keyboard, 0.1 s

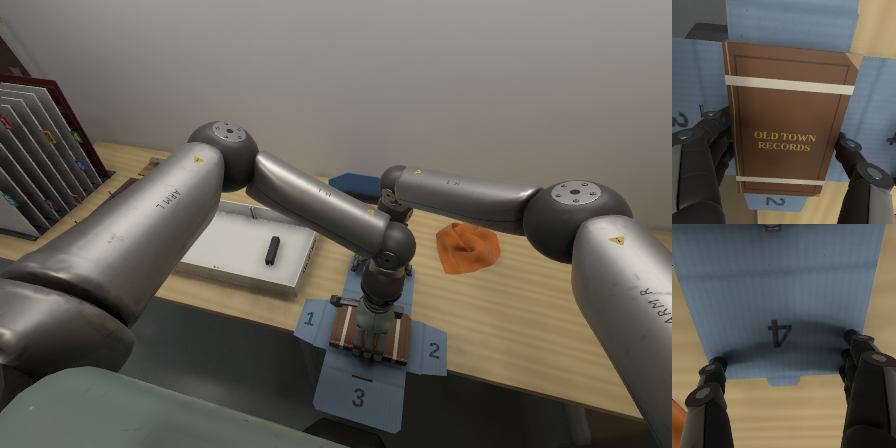R 128 683 435, 0 100 1, -97 -1 23, 126, tips 0 -76 145, 23 74 146, 0 74 147, -23 74 146. L 83 671 253, 0 100 -1, 24 1 97, 107, tips 0 64 145, 23 -61 147, 0 -61 147, -23 -61 147. Base. Camera 699, 0 76 65, 100 0 0

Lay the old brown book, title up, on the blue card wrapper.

R> x8
